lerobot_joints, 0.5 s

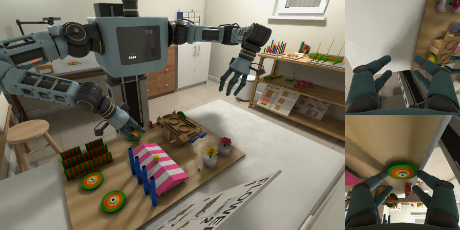R joints 38 84 -67 138 -90 47 44, 300 -149 34, 1 59 -81, -100 2 0, 55, tips 18 -35 131, 19 36 131, -19 30 131, -19 -30 131. L joints 81 64 -76 106 -73 91 -43, 427 225 151, -15 -30 -94, 8 -95 29, 45, tips 18 31 131, 19 -31 131, -19 -31 131, -19 31 131. Torso joints 653. Base. Camera 829 -360 429, -69 51 -51, 59 80 0
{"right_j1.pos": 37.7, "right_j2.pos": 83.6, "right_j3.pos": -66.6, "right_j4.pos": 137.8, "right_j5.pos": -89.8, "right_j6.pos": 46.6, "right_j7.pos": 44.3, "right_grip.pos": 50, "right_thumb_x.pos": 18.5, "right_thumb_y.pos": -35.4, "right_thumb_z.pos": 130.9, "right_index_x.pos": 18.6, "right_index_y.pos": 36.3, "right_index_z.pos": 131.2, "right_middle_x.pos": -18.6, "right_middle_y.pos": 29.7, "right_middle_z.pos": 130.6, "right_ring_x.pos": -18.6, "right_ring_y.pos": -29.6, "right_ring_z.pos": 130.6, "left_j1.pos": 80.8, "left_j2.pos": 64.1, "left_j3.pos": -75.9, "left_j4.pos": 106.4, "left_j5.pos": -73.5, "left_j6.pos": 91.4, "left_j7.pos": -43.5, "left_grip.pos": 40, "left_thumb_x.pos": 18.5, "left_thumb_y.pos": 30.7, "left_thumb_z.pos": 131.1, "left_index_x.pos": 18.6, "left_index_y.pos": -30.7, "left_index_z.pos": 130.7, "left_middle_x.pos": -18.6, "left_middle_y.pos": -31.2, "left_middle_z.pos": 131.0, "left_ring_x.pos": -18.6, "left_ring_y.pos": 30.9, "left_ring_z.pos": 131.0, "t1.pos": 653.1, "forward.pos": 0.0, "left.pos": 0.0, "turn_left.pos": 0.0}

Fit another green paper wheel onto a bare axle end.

{"right_j1.pos": 37.6, "right_j2.pos": 83.6, "right_j3.pos": -66.7, "right_j4.pos": 137.8, "right_j5.pos": -89.8, "right_j6.pos": 46.5, "right_j7.pos": 44.2, "right_grip.pos": 36, "right_thumb_x.pos": 18.5, "right_thumb_y.pos": -31.8, "right_thumb_z.pos": 130.5, "right_index_x.pos": 18.6, "right_index_y.pos": 29.3, "right_index_z.pos": 130.8, "right_middle_x.pos": -18.6, "right_middle_y.pos": 29.8, "right_middle_z.pos": 130.6, "right_ring_x.pos": -18.6, "right_ring_y.pos": -29.8, "right_ring_z.pos": 130.7, "left_j1.pos": 79.5, "left_j2.pos": 53.1, "left_j3.pos": -71.2, "left_j4.pos": 98.3, "left_j5.pos": -79.5, "left_j6.pos": 100.8, "left_j7.pos": -1.3, "left_grip.pos": 41, "left_thumb_x.pos": 18.5, "left_thumb_y.pos": 30.6, "left_thumb_z.pos": 131.1, "left_index_x.pos": 18.6, "left_index_y.pos": -30.7, "left_index_z.pos": 130.7, "left_middle_x.pos": -18.6, "left_middle_y.pos": -30.6, "left_middle_z.pos": 131.2, "left_ring_x.pos": -18.6, "left_ring_y.pos": 31.4, "left_ring_z.pos": 131.0, "t1.pos": 653.5, "forward.pos": -0.1, "left.pos": 0.1, "turn_left.pos": 0.0}
